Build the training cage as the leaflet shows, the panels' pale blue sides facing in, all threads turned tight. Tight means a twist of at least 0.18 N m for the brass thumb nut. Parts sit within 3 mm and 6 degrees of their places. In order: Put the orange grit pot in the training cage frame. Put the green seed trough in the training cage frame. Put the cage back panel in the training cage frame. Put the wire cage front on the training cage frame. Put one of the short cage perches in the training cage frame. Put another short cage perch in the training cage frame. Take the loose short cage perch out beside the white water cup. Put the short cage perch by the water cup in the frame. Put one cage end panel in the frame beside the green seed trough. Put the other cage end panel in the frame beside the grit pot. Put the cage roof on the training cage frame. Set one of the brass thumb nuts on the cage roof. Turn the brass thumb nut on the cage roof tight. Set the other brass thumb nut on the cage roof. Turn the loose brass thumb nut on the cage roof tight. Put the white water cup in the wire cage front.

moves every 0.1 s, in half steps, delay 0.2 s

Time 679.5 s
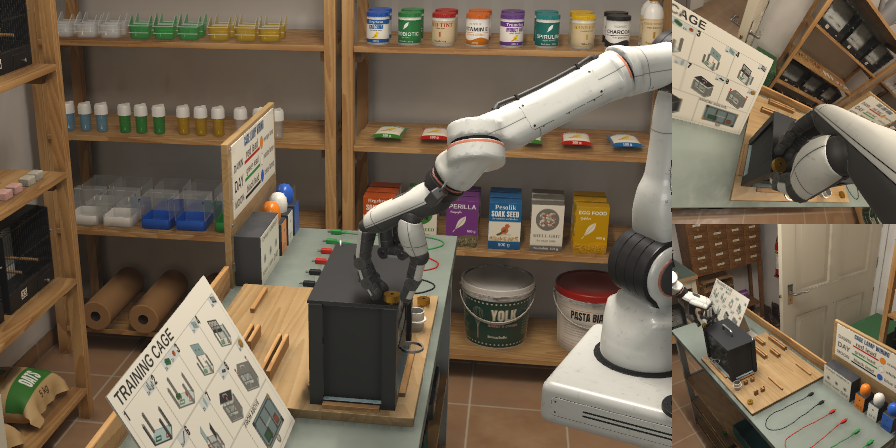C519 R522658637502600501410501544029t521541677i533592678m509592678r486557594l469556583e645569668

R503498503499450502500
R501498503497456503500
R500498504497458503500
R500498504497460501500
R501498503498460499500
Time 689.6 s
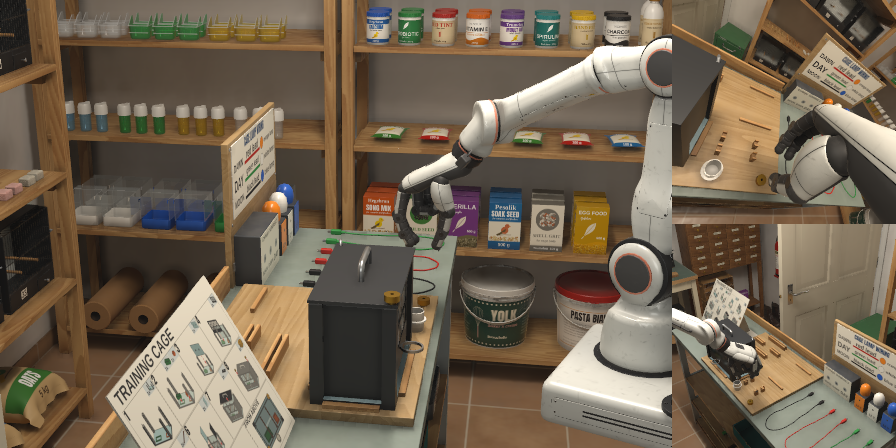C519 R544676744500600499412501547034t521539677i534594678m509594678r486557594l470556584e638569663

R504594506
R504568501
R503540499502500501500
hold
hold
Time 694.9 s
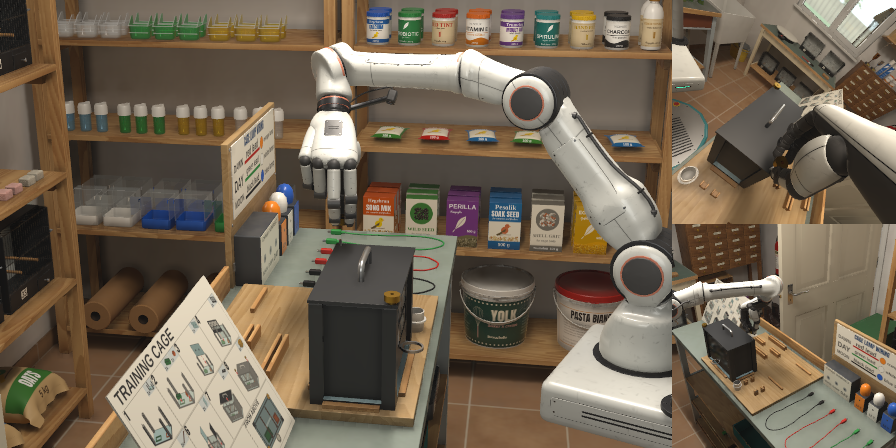C519 R501650709501600499496499400014t522550675i534584678m507586677r485561580l469559572e587590692

R504506500
hold
hold
R502498501
hold
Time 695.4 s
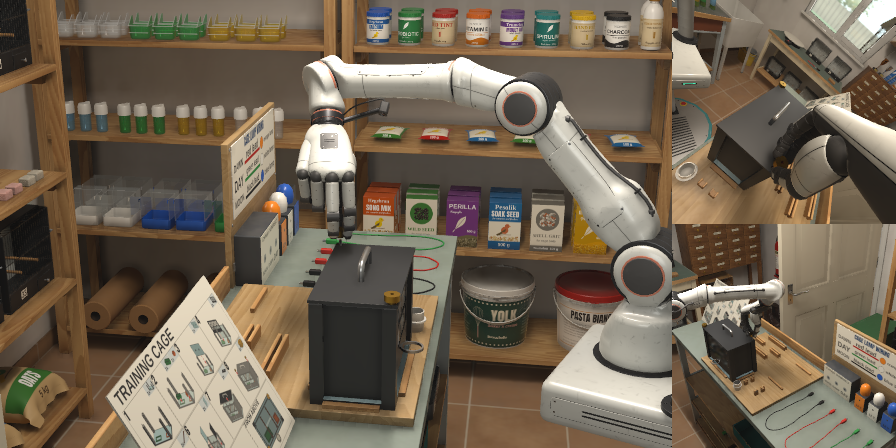C519 R501655708502600499501499400014t522550675i534584678m507586677r485561580l469559572e585592693

hold
R504498501
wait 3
R504500500502500501500
R504502500501500503500
R504504500501500503500
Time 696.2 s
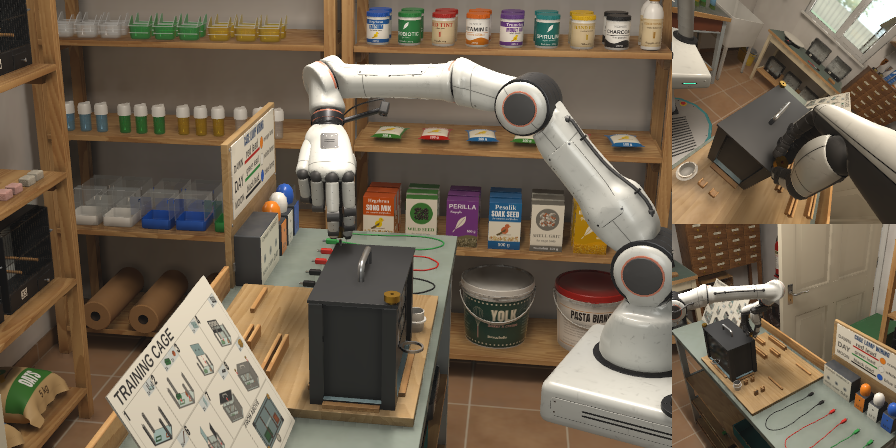C519 R501655708501600499501499400014t522550675i534584678m507586677r485561580l469559572e585592693

R504506501
R502506501
R503508499
R503510499
R503510499
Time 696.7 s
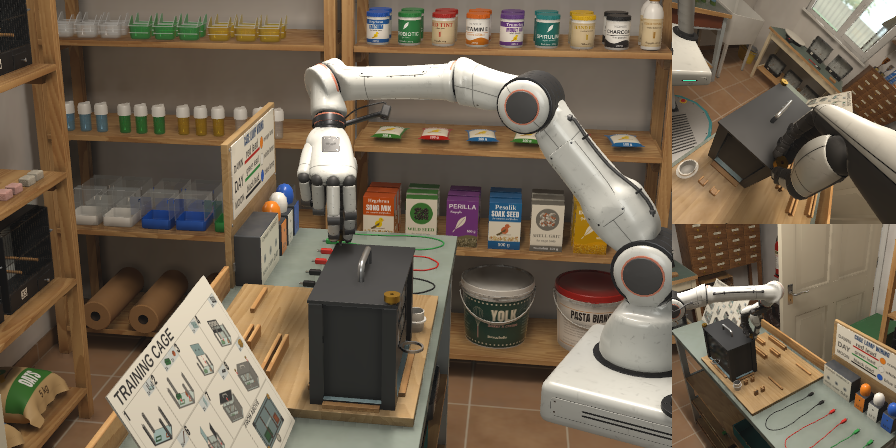C519 R501657709500600499501499400014t522550675i534584678m507586677r485561580l469559572e586591692

hold
hold
R503502499500510500500
R503502499500524500500
R504502500502546501500
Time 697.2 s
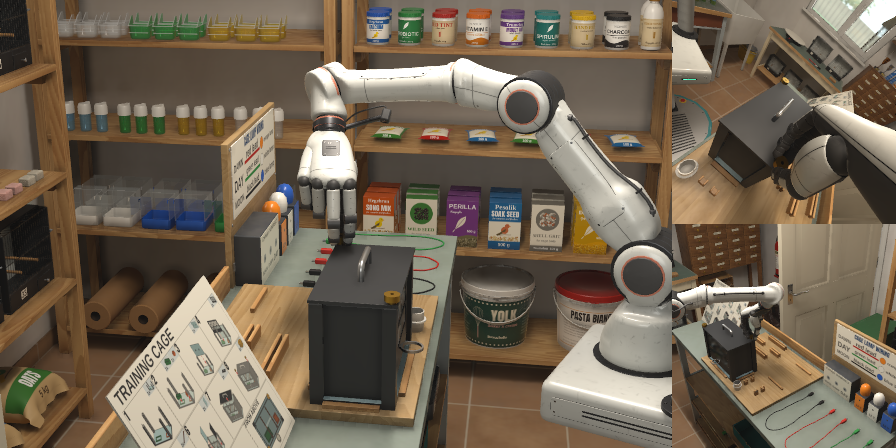C519 R501658708500600499500499400014t521549676i534584677m507585677r485561580l469559572e586591692

R504502500502566501500
R504502500501580503500
R504502500501584503500
R503502497501582503500
R503500497501582503500
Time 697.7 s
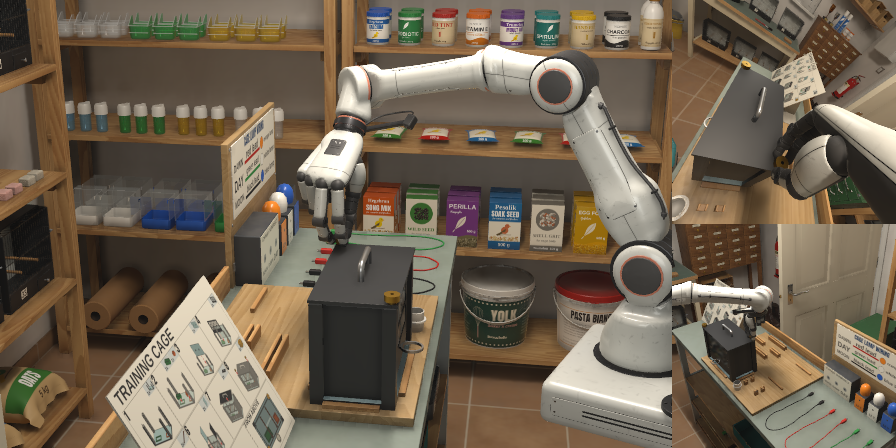C519 R501658708501600499447500415014t521549676i534584677m507585677r485561580l469559572e599581688

R503500497503578503500
R503500499503572503500
R503500499501566503500t502534486i495480492
R503500499502560501500
R503502499504554501500
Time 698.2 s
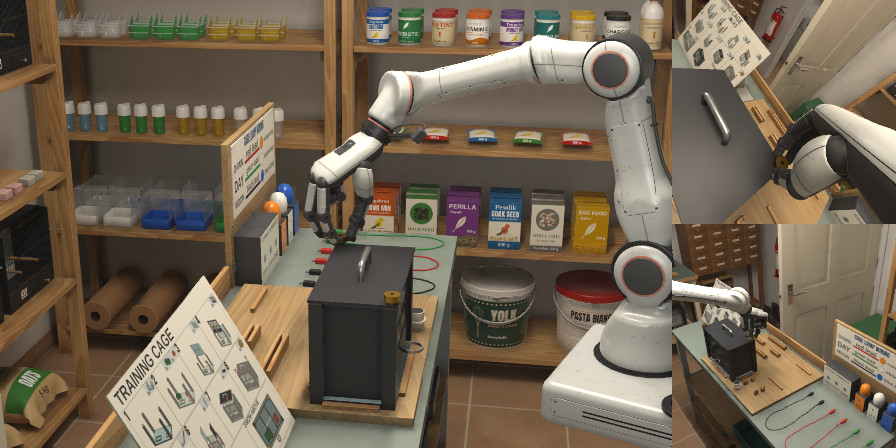C519 R501658708501600498404500472014t521549676i534584677m507585677r485561580l469559572e618572675

R502502501504548501500
R502502501503546499500
R502500501503542499500
R502502501502540501500
R504502501501542498500
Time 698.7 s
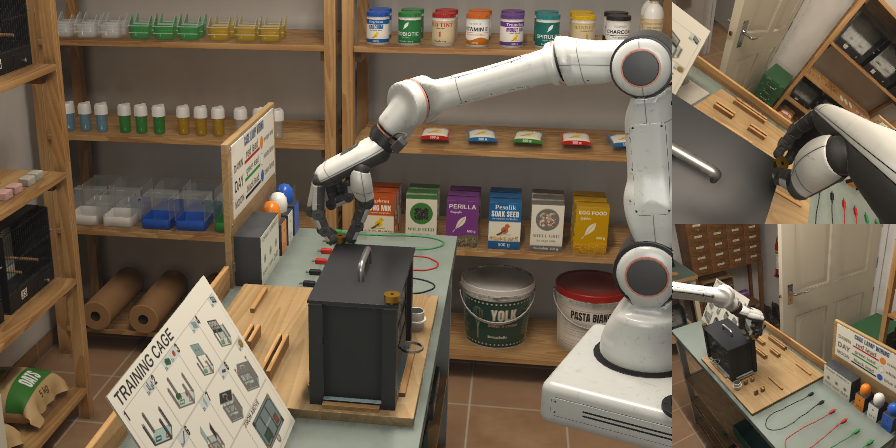C519 R501658707500600499402500521014t521549676i533584677m507585677r485561580l469559572e627570669

R504502501501544498500
R502502501501546498500
R502502501501550498500
R502502501501556498500
R502502501501568498500
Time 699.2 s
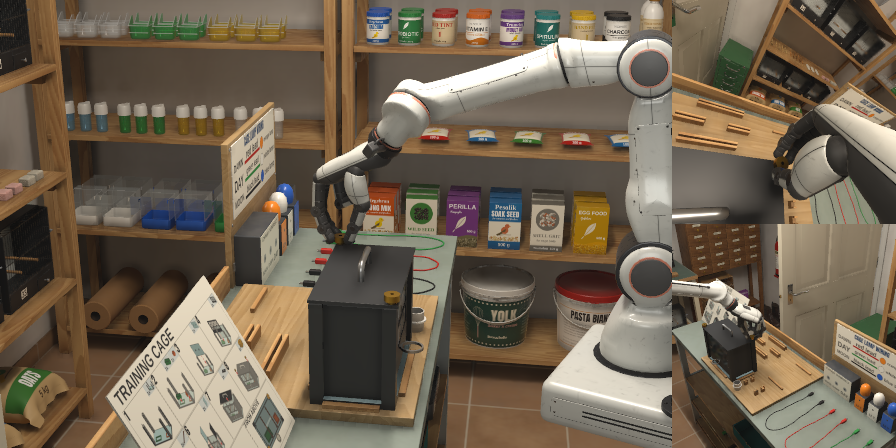C519 R501659707500600499419500559014t521549676i533584677m507585677r485561580l469559572e629569667

R502502501501584498500
R502500501501592498500
R501500503500594496500
R501502503500592496500
R502502501499592497500
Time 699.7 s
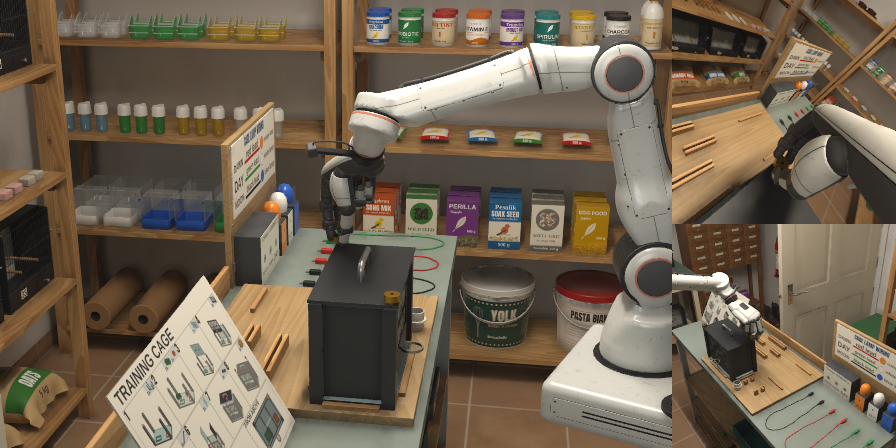C519 R501659707498600500479500598014t521549676i533584677m507585677r485561580l469559572e617571667

R502500501499590497500
R504500501497588497500t502533487i497480492m501484492
R504502501497570497500t501516495i499491497m501492497
R504502500496544499500t501500500i499500500m499500500
R504502500496522499500t501499500i499502500m499500500
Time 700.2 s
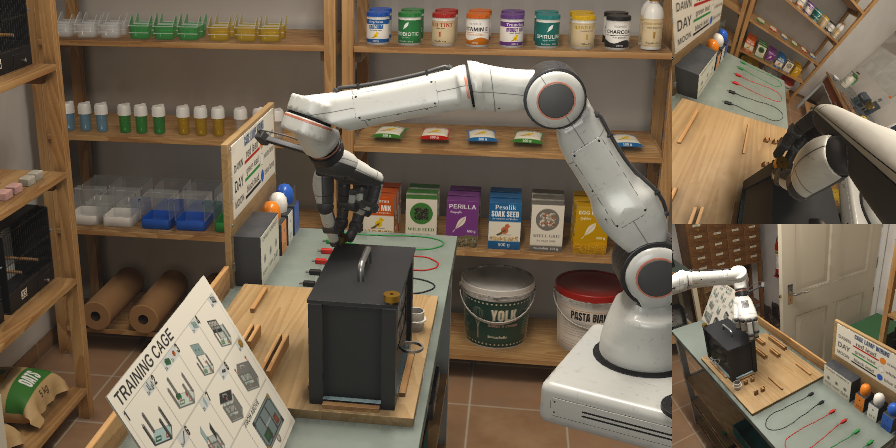C519 R500659708499600501559500581015t520548676i534583677m508586677r485561580l469559572e590582668

Rt500499500i499502500m499501500
Rt500499500i500502500m500502500
Rt500498500i500503500m500503500
Rt500495500i500505500m501505500r500500504l500500503
R503498499t500496500i500505500m501503500r500500506l501497507
